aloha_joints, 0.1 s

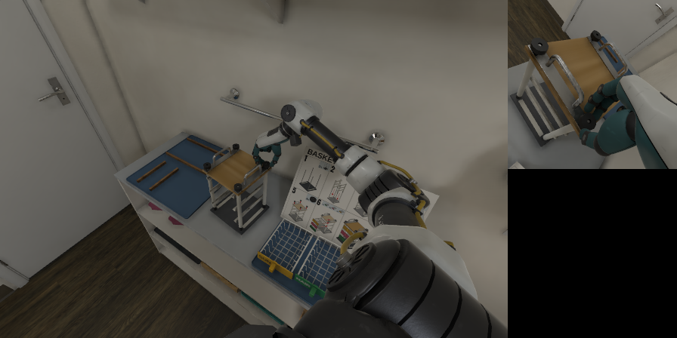R joints 16 60 86 81 -74 -39, 460 -504 253, 0 0 -100, 83 56 0, 21, tips 15 30 124, 24 69 125, 6 64 125, -10 40 66, -21 39 60. Torso joints 459. Base. Head -43 43. Camera 51 -63 786, 53 -50 -68, -68 -73 0
[0.271, 1.044, 1.498, 1.418, -1.286, -0.673, 0.22, 0.015, 0.030, 0.124, 0.024, 0.069, 0.125, 0.006, 0.064, 0.125, -0.010, 0.040, 0.066, -0.021, 0.039, 0.060, 0.459, 0.000, 0.000, 0.000, -0.751, 0.750]

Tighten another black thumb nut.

[0.330, 1.012, 1.451, 1.428, -1.370, -0.783, 0.17, 0.016, 0.037, 0.122, 0.023, 0.066, 0.125, 0.006, 0.061, 0.124, -0.010, 0.040, 0.065, -0.021, 0.039, 0.059, 0.459, 0.000, 0.000, 0.000, -0.749, 0.748]
